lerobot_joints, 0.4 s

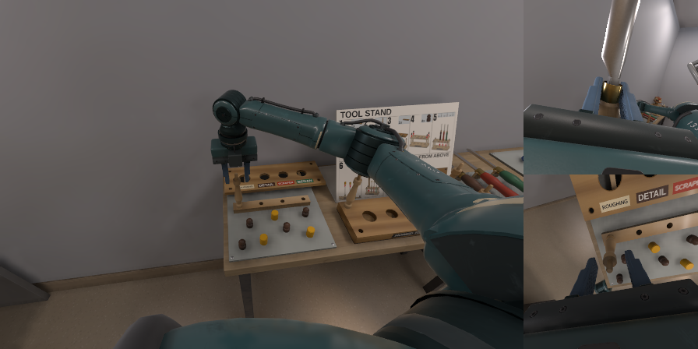R joints 72 29 -70 79 72 -97 62, 542 -161 108, 1 0 -100, -29 -96 -1, 44. L joints 25 39 46 118 124 -76 -18, 336 342 506, 46 -83 32, -87 -48 1, 26. Torso joints 389. Base. Head -25 42. Camera 106 -35 524, 67 -31 -67, -42 -91 0
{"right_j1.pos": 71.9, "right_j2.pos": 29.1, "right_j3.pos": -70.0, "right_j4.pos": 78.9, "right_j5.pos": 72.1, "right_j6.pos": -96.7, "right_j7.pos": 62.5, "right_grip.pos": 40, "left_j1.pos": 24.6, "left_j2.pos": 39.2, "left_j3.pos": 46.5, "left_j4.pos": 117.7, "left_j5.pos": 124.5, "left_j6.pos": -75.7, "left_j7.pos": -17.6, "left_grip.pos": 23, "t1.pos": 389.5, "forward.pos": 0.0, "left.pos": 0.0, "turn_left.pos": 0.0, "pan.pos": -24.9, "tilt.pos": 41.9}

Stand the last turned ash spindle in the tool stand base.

{"right_j1.pos": 69.8, "right_j2.pos": 29.0, "right_j3.pos": -70.6, "right_j4.pos": 78.3, "right_j5.pos": 70.6, "right_j6.pos": -94.3, "right_j7.pos": 62.0, "right_grip.pos": 40, "left_j1.pos": 24.6, "left_j2.pos": 39.3, "left_j3.pos": 46.4, "left_j4.pos": 117.8, "left_j5.pos": 124.5, "left_j6.pos": -75.5, "left_j7.pos": -17.6, "left_grip.pos": 0, "t1.pos": 389.8, "forward.pos": -0.2, "left.pos": 0.0, "turn_left.pos": 0.0, "pan.pos": -24.9, "tilt.pos": 41.9}
